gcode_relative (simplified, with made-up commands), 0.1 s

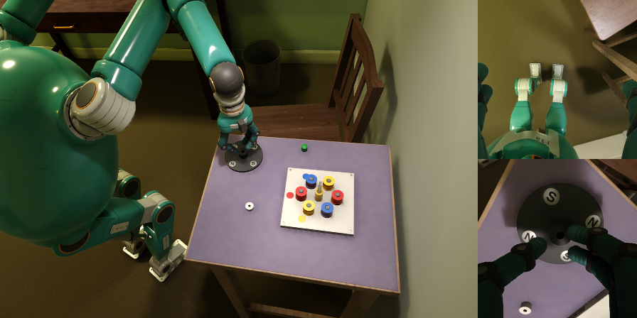R 282 -440 51, 0 0 -100, 92 -40 0, 20, tips 0 -19 145, 12 17 146, -12 18 147. L 432 -77 208, 0 0 -100, 0 -100 0, 126, tips 0 75 145, 12 -74 147, -12 -74 147. Base. Camera -117 -849 768, 41 43 -80, 59 -79 -13

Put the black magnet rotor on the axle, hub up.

T1 G91 G1 X0.1 Y0.3 Z-0.7 A0.0 B0.0 C0.0 S19.6
